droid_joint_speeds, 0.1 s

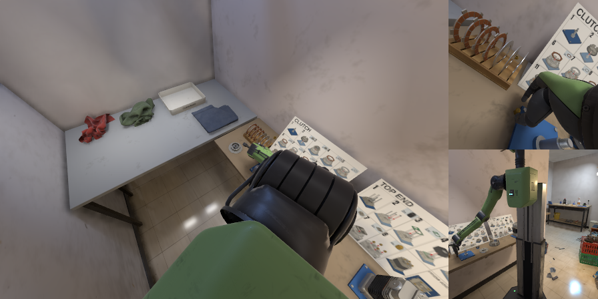R joints -4 38 52 -58 104, 261 -612 36, -1 -4 -100, -25 -97 4, 17, tips 15 24 124, 15 69 125, 7 43 74, -10 41 66. Torso joints 903. Base. Head -49 54. Camera 99 -55 868, 38 -44 -81, -75 -66 0

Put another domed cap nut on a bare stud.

[0.15, -0.06, -0.28, 0.17, -0.09, 0.82, 0.000, 0.000, 0.000, 0.000, 0.000, 0.000, 0.000, 0.000, 0.000, 0.000, 0.000, 0.000, 0.000, 0.000, 0.000, 0.00, 0.00, 0.00]
